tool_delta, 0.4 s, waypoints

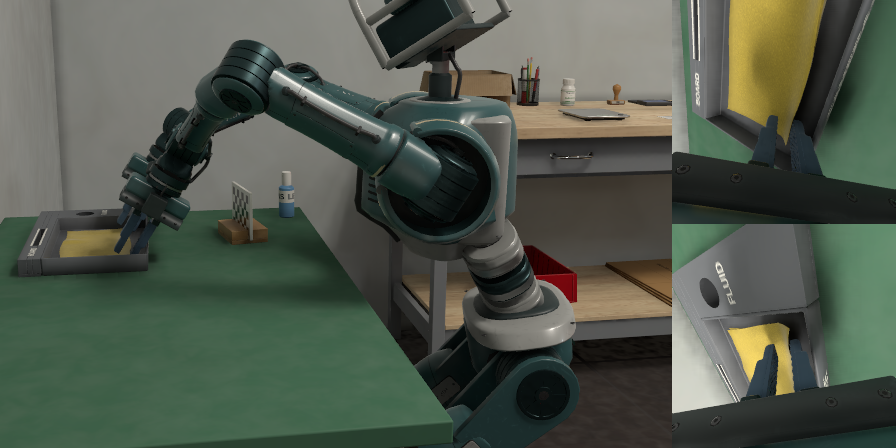R -393 417 1762, -52 85 -10, 84 52 15, 16. L -354 418 1563, -51 85 -9, 84 52 16, 16. Base. Camera 1285, 0 23 97, 100 -1 0

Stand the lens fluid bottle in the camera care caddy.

R499447389500500500500 L500447390500500500500 B500500500
